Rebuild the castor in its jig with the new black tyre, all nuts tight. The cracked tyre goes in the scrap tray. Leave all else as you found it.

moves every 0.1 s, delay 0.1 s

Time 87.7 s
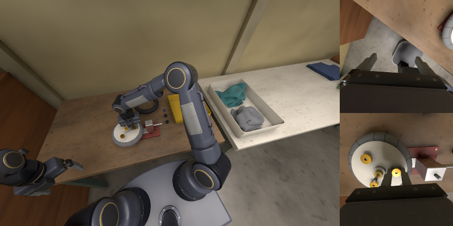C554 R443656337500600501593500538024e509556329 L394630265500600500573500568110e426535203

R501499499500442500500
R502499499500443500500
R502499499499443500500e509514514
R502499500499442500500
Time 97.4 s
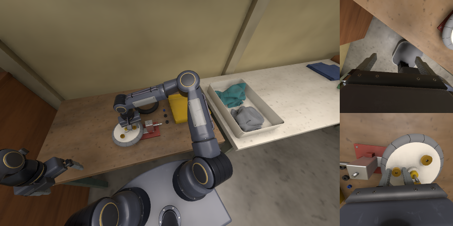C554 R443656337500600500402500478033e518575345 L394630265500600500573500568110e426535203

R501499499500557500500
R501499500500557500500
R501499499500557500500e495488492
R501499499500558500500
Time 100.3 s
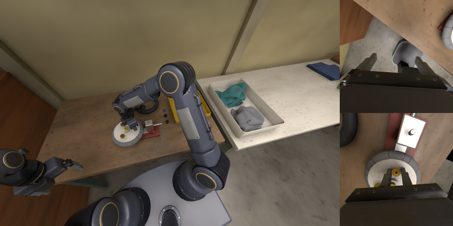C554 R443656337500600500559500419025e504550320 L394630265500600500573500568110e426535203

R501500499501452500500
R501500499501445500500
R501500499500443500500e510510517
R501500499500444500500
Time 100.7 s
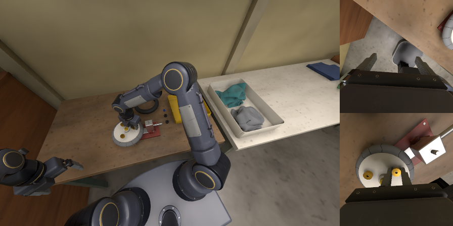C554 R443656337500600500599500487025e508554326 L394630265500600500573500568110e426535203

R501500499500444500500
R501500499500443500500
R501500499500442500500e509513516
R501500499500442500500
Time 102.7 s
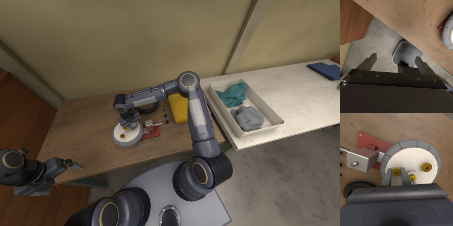C554 R443656337500600500436500423025e519580348 L394630265500600500573500568110e426535203

R501500499500486500500
hold
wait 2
R501500499500501500510
R501500499500503500508
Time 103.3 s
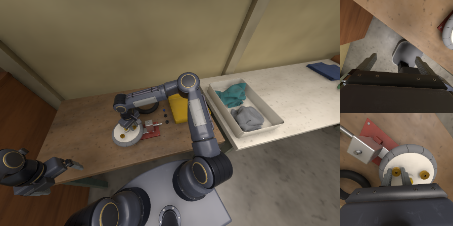C554 R443656337500600500446500416025e519580348 L394630265500600500573500568110e426535203

R501500499500509500500
R501500500500517500500
R501499500500533500500e499495498
R501499499500547500500
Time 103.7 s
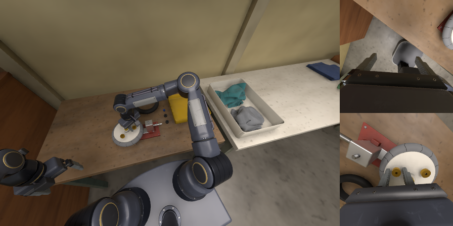C554 R443656337500600500431500427033e519579347 L394630265500600500573500568110e426534203

R501499499500555500500
R501499499500557500500e497488493
R501499500500558500500
R501499500500557500500e497489493
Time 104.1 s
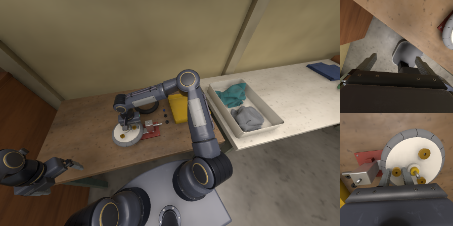C554 R443656337500600500400500499033e517574345 L394630265500600500573500568110e426535203

R500499500501557500500
R501500499500556500500
R501499499500558500500e496488492
R501499499500557500500
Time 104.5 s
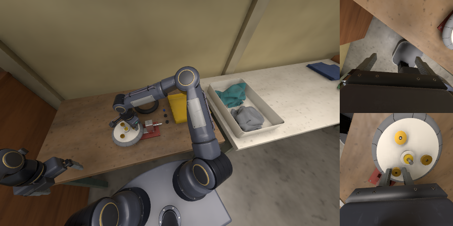C554 R443656337500600500432500573033e516568341 L394630265500600500573500568110e426535203

R501499500500558500500
R501499499500559500500
R501499499500556500500e495489490
R501499499500557500500
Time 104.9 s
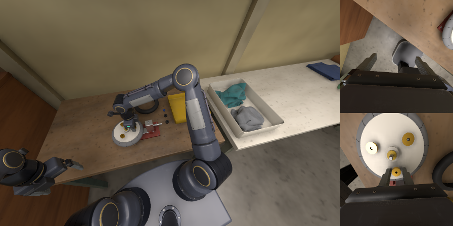C554 R443656337500600500509500600033e513562336 L394630265500600500573500568110e426535203

R501500500500558500500
R501499500500558500500
R501499499500556500500e494490489
R501499499500557500500
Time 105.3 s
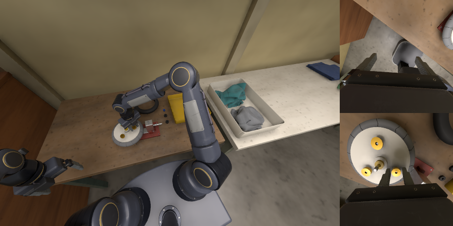C554 R443656337500600500580500560033e510557331 L394630265500600500573500568110e426535203

R501499500500557500500
R501499500500558500500
R501499499500557500500e492491487
R501499499500553500500
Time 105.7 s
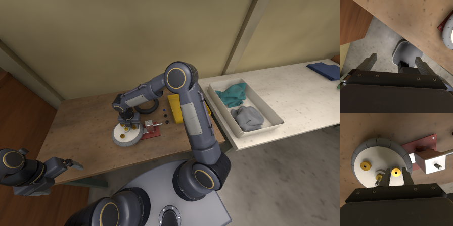C554 R443656337500600500600500491033e508554327 L394630265500600500573500568110e426535203

R501499500501534500500
hold
R501500499
R501500499
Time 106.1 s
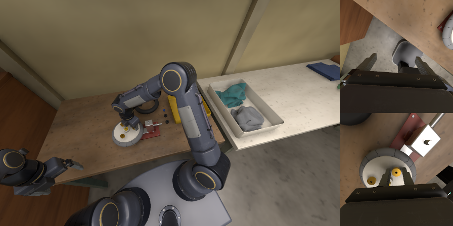C554 R443656338500600500582500443033e505552323 L394630265500600500573500568110e426535203

hold
hold
R501499499500499501467
R501499500500497501500
R501499500500492500500
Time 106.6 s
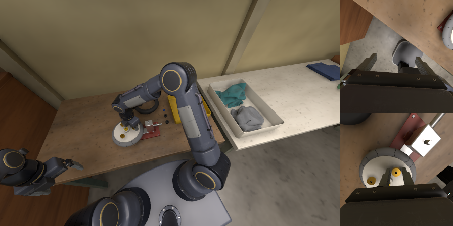C554 R443656337500600500583500444033e506552323 L394630265500600500573500568110e426535203

R501500500500484500500
R501500499500467500500
R501500499500452500500e509510515
R502500499500445500500
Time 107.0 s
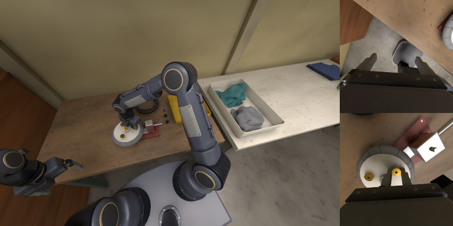C554 R443656337500600500597500476025e508554326 L394630265500600500573500568110e426535203

R502500499500442500500
R501500499500444500500
R501500499500442500500
R501499500500443500500e507513515
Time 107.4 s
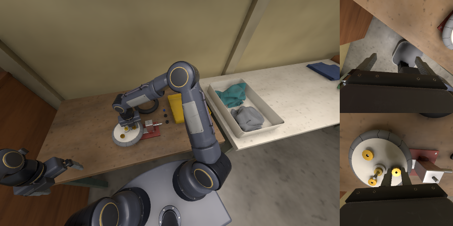C554 R443655337500600500583500555025e511558332 L394630265500600500573500568110e426535203

R501499500500442500500
R501499500500442500500
R501499499500442500500e506514512
R501499499500442500500
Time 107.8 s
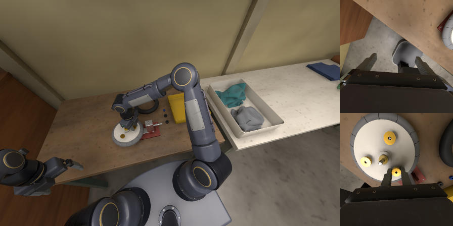C554 R443656337500600500514500599025e514564337 L394630265500600500573500568110e426535203

R501499499500442500500
R501499499500443500500e506514511
R501499499500443500500
R501499499500443501500
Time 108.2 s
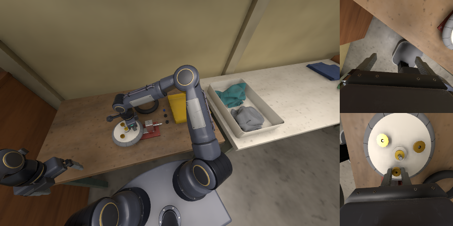C554 R443655337500600500436500577025e516569342 L394630265500600500573500568110e426535203

R501499499500442501500
R501499499500442500500e504515509
R501499500500443500500
R501499500500443500500
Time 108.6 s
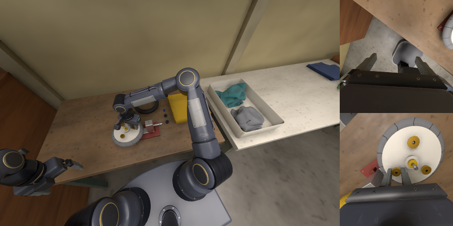C554 R443655337500600500400500503025e518575345 L394630264500600500573500568110e426535203

R501499499500443501500
R501499499500441500500e503515508
R501499500500446500500
R501497500500466500500
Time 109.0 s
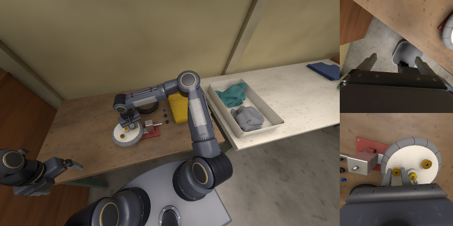C554 R443655337500600500430500428025e519580348 L394630265500600500573500568110e426534203

R501495499500488500500
R501495499500498500500
hold
hold
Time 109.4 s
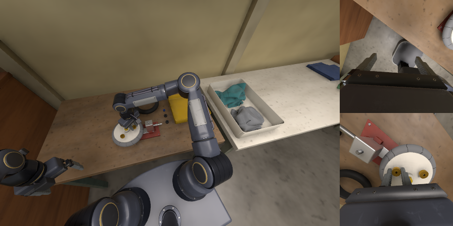C554 R443654337500600500446500416025e519580348 L394630265500600500573500568110e426535203

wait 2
R501495499
R501489498500501500500
R501483494500509500500
R500480487500520500500
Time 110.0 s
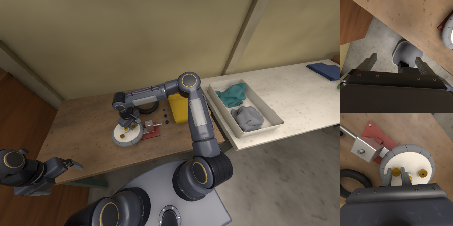C554 R443652337500600500446500416025e519579348 L394630265500600500573500568110e426535203

R499485476500534500500e495483490
R498492468500545500500e491484489
R498498464500551500500
R498500463500554500500
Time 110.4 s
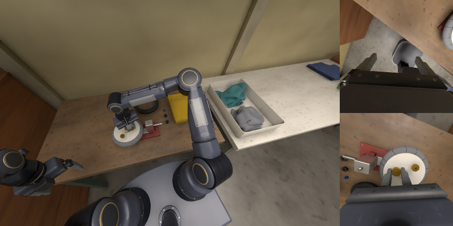C554 R442646326500600500410500457025e516570342 L394630265500600500573500568110e426535203

R498504464500553500500
R498507464500554500500e483485484
R498512464500554500500e481489484
R498519465500552500500
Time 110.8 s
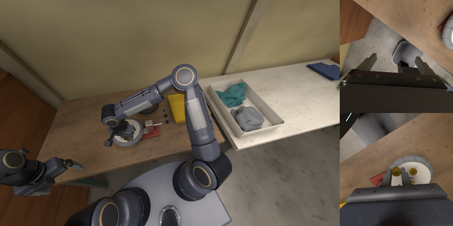C554 R441649311500600500406500533025e509563335 L394630265500600500573500568110e426535203

R498531467500548500500
R499541472499542501500
R500544482500528501500
R501539491500515500500
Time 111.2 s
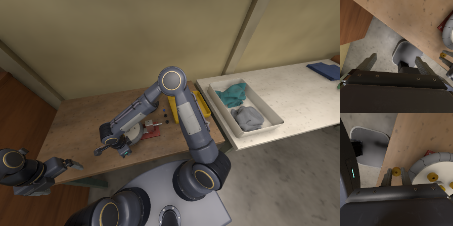C553 R440661300500600500441500581025e500562330 L394630265500600500573500568110e426535203

R501529496e485515502
R500518499
R501508500500500501500
hold
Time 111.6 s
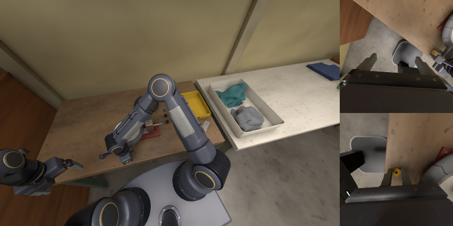C554 R439674297501600500452500588025e493568329 L394630265500600500573500568110e426534203

hold
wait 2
R501500499500500500510
R501500499500500500509
hold
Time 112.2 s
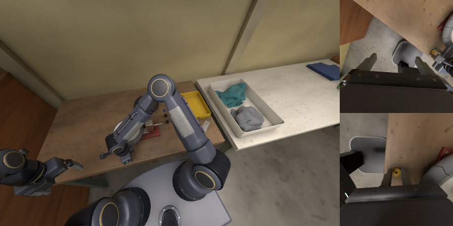C554 R439674297500600500452500588025e493568329 L394630265500600500573500568110e426535203

hold
hold
hold
R501494500
R501484500
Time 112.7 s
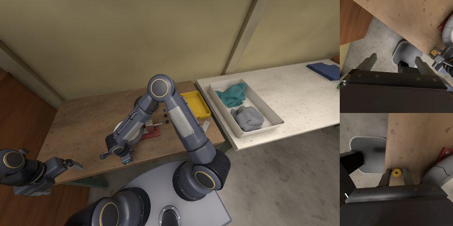C554 R439674297500600500452500588034e493568329 L394630265500600500573500568110e426535203

R501470502500504500500
R500458506500511500500
R496454513500524500500
R492456522500540500500e518480493
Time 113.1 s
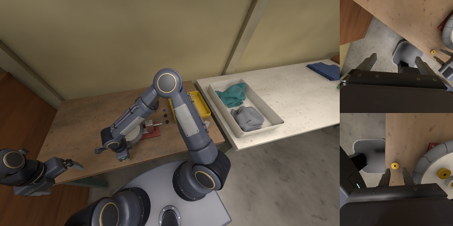C554 R439658300500600500468500595034e500559327 L394630265500600500573500568110e426535203

R490462528500551500500e514484492
R490471531500554500500e508487491
R490479531500554500500e502490491
R490483531500555500500e498493492
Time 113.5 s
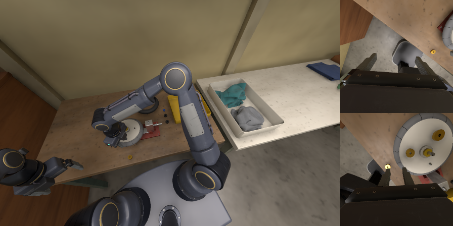C554 R434646311500600500534500594034e504554325 L394630265500600500573500568110e426535203

R490487530500555500500e495496493
R489489530500555500500e493499493
R490491531501555500500e491501494
R490493531501556500500
